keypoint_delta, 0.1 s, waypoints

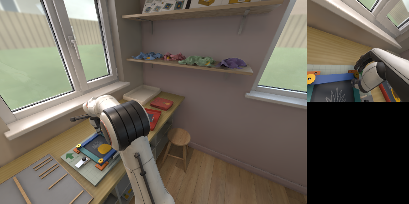R -390 585 640, 1 100 0, -45 1 89, 37, tips 21 37 176, 34 96 178, 9 96 178, -14 57 94, -30 55 84. Base. Camera 1452, 0 49 87, 100 0 0

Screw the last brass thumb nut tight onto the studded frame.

R501499501518501510481501493t500500500i500499500m500500499r500500499l500500500 B500500500
